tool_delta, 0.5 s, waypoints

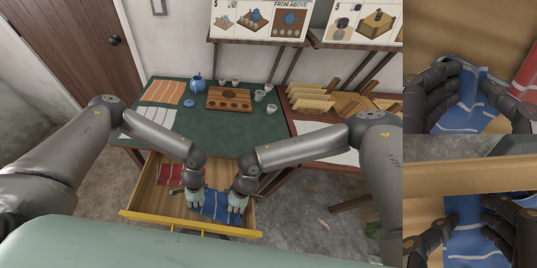R 142 699 168, -1 100 -2, -12 -2 -99, 25, tips 0 -22 145, 23 21 147, 0 20 147, -23 21 146. L -28 698 187, 0 100 -3, -12 2 99, 23, tips 0 21 145, 23 -18 147, 0 -20 146, -23 -18 147. Base. Camera 1374, 0 78 62, 100 0 0

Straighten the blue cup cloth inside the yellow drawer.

R502500504499501499505t500496501i500500499m500500500r500500500 L500500500500500500487t500493500i500509500m500507500r500509500 B500500500
